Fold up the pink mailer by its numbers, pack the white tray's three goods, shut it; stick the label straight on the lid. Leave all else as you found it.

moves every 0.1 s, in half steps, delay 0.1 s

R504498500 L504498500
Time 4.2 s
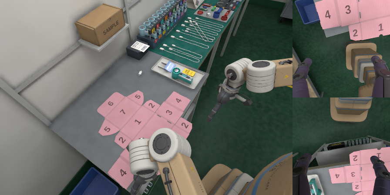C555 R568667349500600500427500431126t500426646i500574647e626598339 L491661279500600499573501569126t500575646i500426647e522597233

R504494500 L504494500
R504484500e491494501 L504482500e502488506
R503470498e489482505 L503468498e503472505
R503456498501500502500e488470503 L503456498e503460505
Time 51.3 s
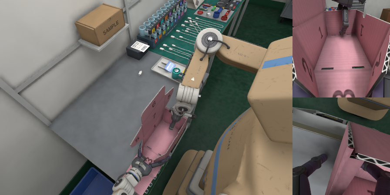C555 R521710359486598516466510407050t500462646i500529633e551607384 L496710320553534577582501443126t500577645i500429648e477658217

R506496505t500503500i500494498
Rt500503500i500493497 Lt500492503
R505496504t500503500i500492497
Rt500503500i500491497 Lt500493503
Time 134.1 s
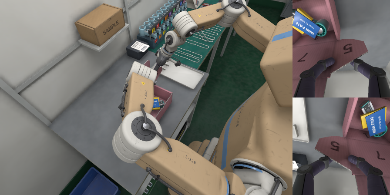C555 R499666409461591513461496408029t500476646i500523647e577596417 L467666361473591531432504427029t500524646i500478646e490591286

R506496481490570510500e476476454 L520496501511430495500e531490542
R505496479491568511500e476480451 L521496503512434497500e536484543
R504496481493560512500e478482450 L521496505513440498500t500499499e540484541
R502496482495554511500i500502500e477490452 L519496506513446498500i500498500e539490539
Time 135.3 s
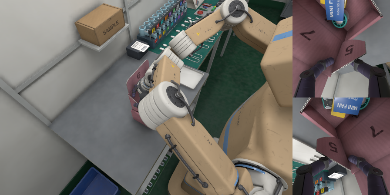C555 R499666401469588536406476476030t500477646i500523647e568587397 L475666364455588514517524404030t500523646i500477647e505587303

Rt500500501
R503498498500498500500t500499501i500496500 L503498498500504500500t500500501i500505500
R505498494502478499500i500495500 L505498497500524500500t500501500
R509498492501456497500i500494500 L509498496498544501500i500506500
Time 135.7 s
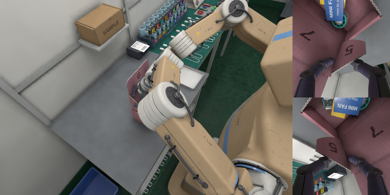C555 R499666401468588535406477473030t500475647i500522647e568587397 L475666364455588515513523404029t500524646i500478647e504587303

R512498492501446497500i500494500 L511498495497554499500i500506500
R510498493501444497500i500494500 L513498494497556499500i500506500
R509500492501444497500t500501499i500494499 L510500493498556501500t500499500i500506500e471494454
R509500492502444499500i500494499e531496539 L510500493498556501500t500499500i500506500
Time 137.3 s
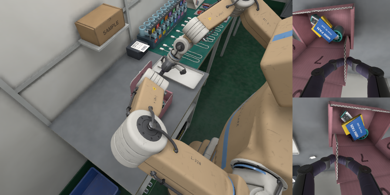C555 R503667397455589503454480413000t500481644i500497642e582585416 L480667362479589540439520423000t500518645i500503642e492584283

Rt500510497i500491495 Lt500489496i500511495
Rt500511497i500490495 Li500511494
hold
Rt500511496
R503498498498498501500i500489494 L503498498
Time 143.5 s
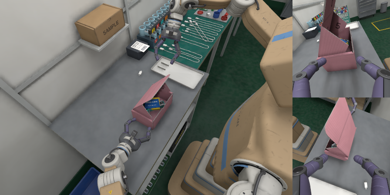C555 R510646407472579445406490532056t500463646i500535646e586590423 L482683340538534586586521454065t500541646i500459647e480630233

R453500428 L520512551504488478500
R455502427500502500500e461510464 L522514550
R458504427e463508460 L513516540502498499500
R458502427e457512452 L501518523
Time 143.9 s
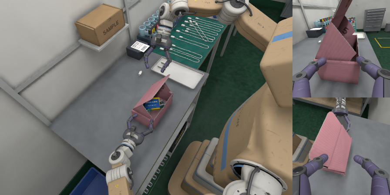C555 R499645392473578443407494536056t500463646i500535646e576592414 L484686350536524590592505462065t500541646i500459647e480639240

R479508434e474516476 L497514509
R519520446e510522529 L497506502
R550532464 L500504500498500501500
R562546470499500503500
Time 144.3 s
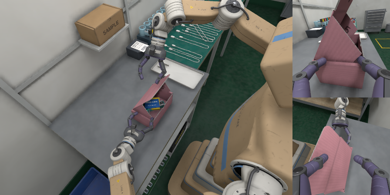C555 R494648378473578444407494536056t500463646i500535646e572595411 L484688353536523590592505462067t500543646i500459647e480641243

R548552475
R529552483 Lt500497500
R514550493502498503500t500496501
R504544499504498509500 Lt500496500
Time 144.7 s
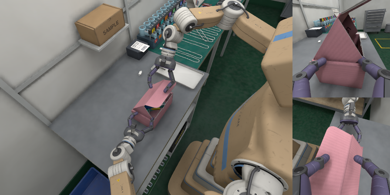C555 R503658373471577444407493537052t500466645i500535646e579604423 L484689354536524590592504462068t500544646i500459647e480641244

R499538503506498513500t500495501 Lt500495500
R495528506507500514500
R493524507506500515500t500496501 Lt500495499
R491522508505498514500 Lt500495499
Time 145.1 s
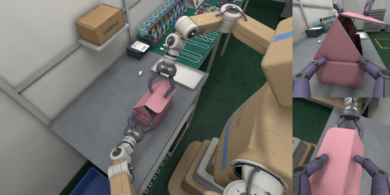C555 R503666373465577446408484536055t500464646i500535646e581609426 L484689354536524590592504462067t500543646i500459647e480641244

R491522508
R490524510502500499500 Lt500495500
R486526512499500491500
R483528514493500483500t500501500
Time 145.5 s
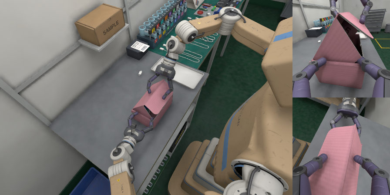C555 R500670375462576447409479535057t500461647i500535646e581613427 L484689354536524590592504462066t500542646i500459647e480641244

R482526512491502477500
R482524512491500477500
R487516509493500483500t500501499i500498500
R495506506t500506499i500492499
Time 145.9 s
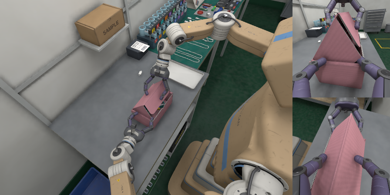C555 R497676377474577442407495536059t500461647i500537646e572613418 L484689354536524590592504462066t500542646i500459647e480641244

Rt500511498i500484497
Rt500517497i500477495
Rt500514497
Rt500510498i500480496
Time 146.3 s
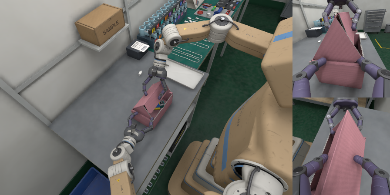C555 R496676378476577441407498537052t500466645i500534646e570613415 L484689354536524590592504462066t500542646i500459647e480641244

Rt500503500i500487498
Rt500499501i500492499 Lt500495500
hold
Rt500499500i500494499
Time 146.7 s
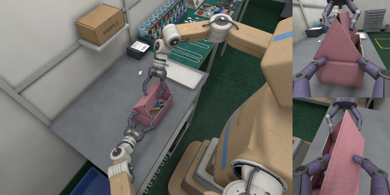C555 R495676378475577442407498537047t500469645i500533646e570613415 L484689354536524590592504462066t500542646i500459647e480641244

Rt500499500i500495500
Rt500499500i500497500
Rt500499500i500497500
Ri500497500
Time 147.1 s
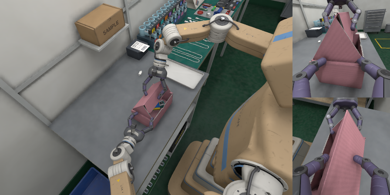C555 R496676378475577442407498537052t500466646i500534647e570613415 L484689354536524590592504462066t500542646i500459647e480641244

Ri500497500
Ri500498500
Rt500501500
L501498494
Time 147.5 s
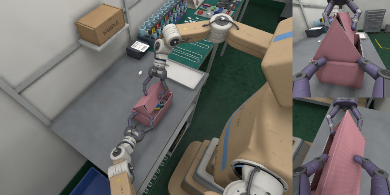C555 R496676378476577441407498537054t500464646i500535647e570613415 L484689354536524590592504462066t500542646i500459647e480641244

L503486483
L499474462
Rt500501500 L486464432499502503500
R504502499t500501500 L477458419493504504500t500500499
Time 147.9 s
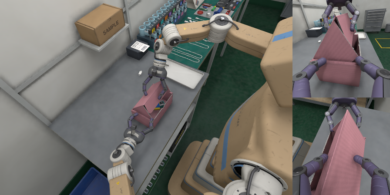C555 R496676378476577441407499537055t500463646i500535647e570613415 L484687352536524590592504462064t500540646i500459647e480639239

R508506497501500502500 L476448429483510507500t500503500
R512512497503500505500 L481440447475516510500t500504500e497424481
R512516497504500509500 L485440464471518510500e492418506
R514516495505498511500t500504500i500495500 L486440473466516511500e491424518
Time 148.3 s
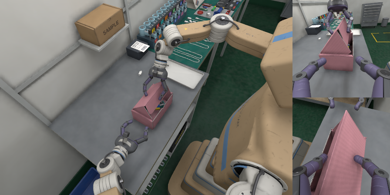C555 R496678377474578442407496537057t500462646i500536647e572614417 L478677335539535585590505456064t500540646i500459647e481627229

R514514495505498511500t500507499i500489499 L488440475466516511500e493426529
R514516495504500509500t500508499i500488498 L491448477472516509500
R517516493504500509500 L495470486485510506500
R522514490504498507500e513506515
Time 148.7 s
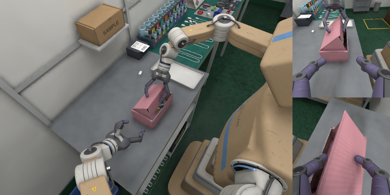C555 R498680376467577445408486536057t500464646i500537647e577618423 L475666329545555571584500446065t500541646i500459647e480612233

R529508485t500504499
R529502483499498496500t500502500i500489499 L504496499
R529504483495498489500t500501500i500490499
R526508485492500481500
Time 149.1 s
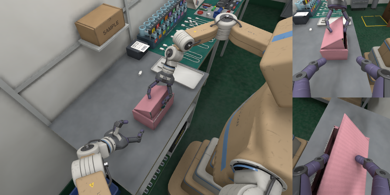C555 R501681374464577447409482536056t500466646i500538647e580619427 L475666329545557569583500445065t500541646i500459647e480611234

R522512490491500477500t500503499i500488499
R518514490490498475500t500503499
R514516493489498476500t500497500i500499500
R512516497490498478500
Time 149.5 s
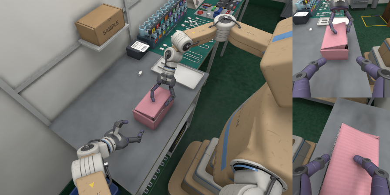C555 R505683371474577442407497537049t500468645i500534646e578619424 L475665329545557568583500445065t500541646i500459647e480610234

R507516500489498481500i500504501
R504514499492500484500
R503508501496500491500i500501500
hold
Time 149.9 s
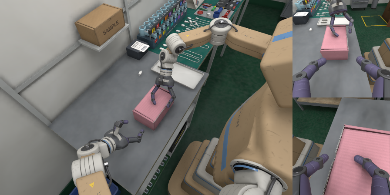C555 R506686370485576436408512536055t500464646i500536646e573620420 L475665329545557568583500445065t500541646i500459647e480610234

hold
R510478508502498499500t500503500i500498501 L504488517495500506500t500496500i500504500
R514452517505494504500t500512501i500489501 L504478531488500511500t500488500i500512500
R520442533518482516500t500512500i500488500 L506472537486500512500t500488500i500512500
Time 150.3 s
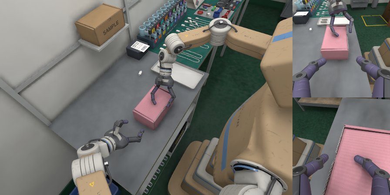C555 R507686371486576436408513536056t500464646i500536646e573619419 L475665329545557568583500445065t500541646i500459647e480610235

R527448547533468531500t500503499i500495499 L506472537486500512500t500496500i500504500
R529456557544458540500t500513496i500480494 L506474537486500512500t500491498i500514497
R530464559546456543500t500505499i500494499e547438526 L503474537486500512500t500496500i500505500
R532466561549454547500t500514496i500482494 L504474538486500512500t500489498i500516496
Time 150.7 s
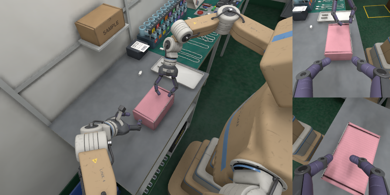C555 R511675381481585450402488516030t500476645i500523645e580608425 L475660338539569561583502444041t500529646i500471646e479602244

R532470561549454544500t500495502i500506503 L505476535485502510500t500501501i500500501
R530470562550454546500 L506484523i500496501
R529470560549454544500t500492503 L504494507498500504500
R530470559549454547500
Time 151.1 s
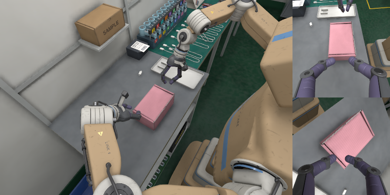C555 R516669394464589473413457474023t500479645i500518646e593598432 L475656344535576554582502443030t500525646i500478646e480596255

R527474561550456541500e578494529
R511486577556458522500e537486509
R494496594564462505500e496478491
R484504598568468497500e474480484 L499498498
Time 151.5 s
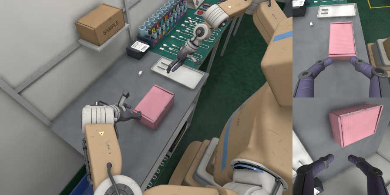C555 R521664410445583491442455431029t500476646i500522647e608595437 L476656344534577554583503444036t500527646i500474647e480596254

R483506603572468495500e472484483
R485506602572468495500e474492486
R486506604572468495500e477500491
R486506601572468495500e483508497
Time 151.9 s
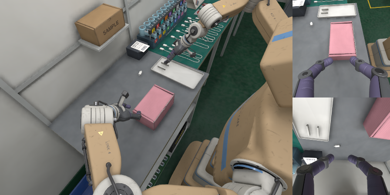C555 R517666432446582520462498407029t500476646i500522647e604592434 L475656344534577554583503444036t500527646i500474647e480596254

R486508604573468497500e491528508
R486510604573468497500e505550521
R486512604571468498500e517568529
R479516601573466497500e520582530
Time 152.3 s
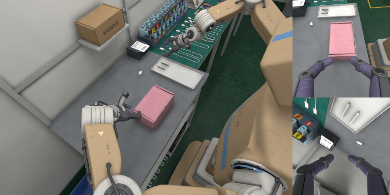C555 R513667455441567545486546413029t500476646i500522647e604597436 L475656344534577554583503444036t500527646i500474647e480596254

R473522591573466497500e517590525
R462532579574466498500e502592513
R455542569574466498500e481602501 Le500498507
R447546558571468498500e458610485
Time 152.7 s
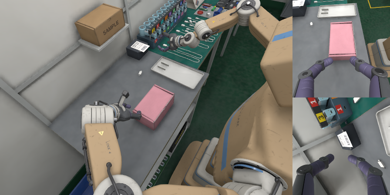C555 R506672475429541557507585447029t500476646i500522647e607614441 L475656344534577554583503444036t500527646i500474647e480596254

R447544543563470501500e445610469
R466528521542478501500e456578474
R490506500
R499498496504498502500
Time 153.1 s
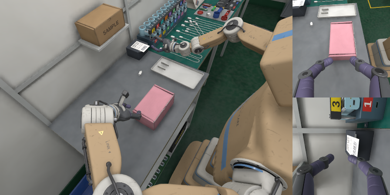C555 R496680485419519555515598489030t500476646i500522647e600632437 L475656345534577554583503444036t500527646i500474647e480595254

hold
hold
hold
R502498496
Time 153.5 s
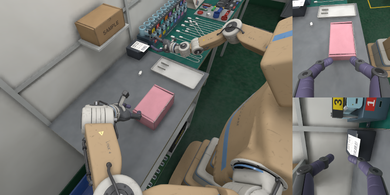C555 R496680485418517555515598490030t500476646i500522647e599633437 L475656344534577554583503444036t500527646i500474647e480595254

hold
L502498496
hold
hold
L502498499
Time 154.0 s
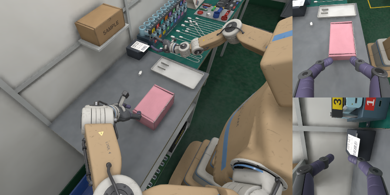C555 R496680485418517555515598490030t500476646i500522647e599634437 L475656344534577554583503444036t500527646i500474647e480596254

hold
R501502497e501518497 L502502499e495518511
R501516497e509544499 L502516499e489552512
R503534498e514568500 L501534497e484584516
R504546499e513580498 L502546496499500498500e484598518
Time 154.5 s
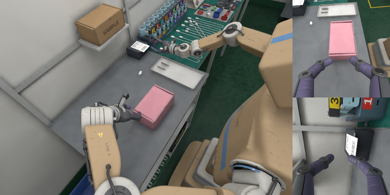C555 R496682484418518555515598490030t500476646i500522647e600637437 L475658344534577554583503444036t500527646i500474647e479600255

R502548499e509582496 L503550498e487596521
R502544499e508580494 L503548498e489590522
R503530498e511568498 L503534498e491576523
R503516498e508554497 L503520498e495560525
